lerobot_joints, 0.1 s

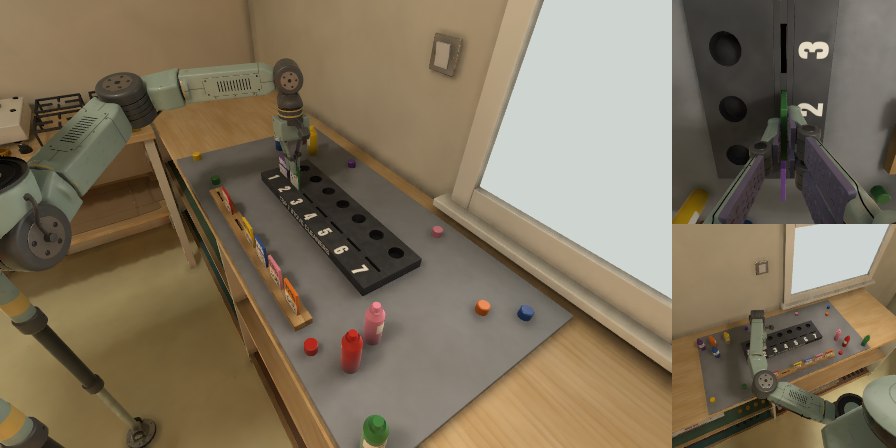R joints -55 105 91 75 76 93 70, 805 169 108, 0 0 -100, -100 0 0, 5. Torso joints 618. Base. Camera 431 -614 606, 43 64 -64, 84 -54 2
{"j1.pos": -54.6, "j2.pos": 104.5, "j3.pos": 90.8, "j4.pos": 74.9, "j5.pos": 75.7, "j6.pos": 93.0, "j7.pos": 69.6, "grip.pos": 4, "t1.pos": 617.7, "forward.pos": 0.0, "left.pos": 0.0, "turn_left.pos": 0.0}

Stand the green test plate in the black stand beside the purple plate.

{"j1.pos": -54.8, "j2.pos": 103.7, "j3.pos": 91.3, "j4.pos": 75.5, "j5.pos": 76.3, "j6.pos": 92.1, "j7.pos": 69.3, "grip.pos": 0, "t1.pos": 617.7, "forward.pos": 0.0, "left.pos": 0.0, "turn_left.pos": 0.0}
